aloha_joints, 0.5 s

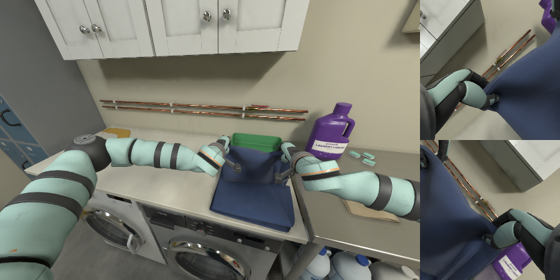R joints 83 59 -72 112 36 -72 103, 615 -113 187, 58 7 -81, 79 17 59, 2, tips 15 36 102, 17 51 106, 4 50 105. L joints 92 53 -83 110 40 -82 123, 617 86 187, 59 -8 -81, -81 0 -59, 4, tips 16 -34 103, 18 -52 106, 5 -50 105. Torso joints 244. Base. Head 15 24. Camera 149 24 517, 82 24 -51, 26 -97 -3
[1.608, 0.927, -1.440, 1.914, 0.694, -1.435, 2.143, 0.05, 0.016, -0.034, 0.103, 0.018, -0.052, 0.106, 0.005, -0.050, 0.105, 1.440, 1.022, -1.257, 1.952, 0.624, -1.256, 1.793, 0.03, 0.015, 0.036, 0.102, 0.017, 0.051, 0.106, 0.004, 0.050, 0.105, 0.244, 0.000, 0.000, 0.000, 0.260, 0.419]

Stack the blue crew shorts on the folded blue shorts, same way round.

[1.548, 0.934, -1.469, 2.041, 0.609, -1.578, 2.274, 0.00, 0.018, -0.067, 0.083, 0.016, -0.025, 0.093, 0.004, -0.037, 0.098, 1.353, 1.042, -1.266, 2.084, 0.495, -1.352, 1.898, 0.00, 0.018, 0.066, 0.083, 0.016, 0.024, 0.092, 0.004, 0.038, 0.099, 0.245, 0.000, 0.000, 0.000, 0.260, 0.421]
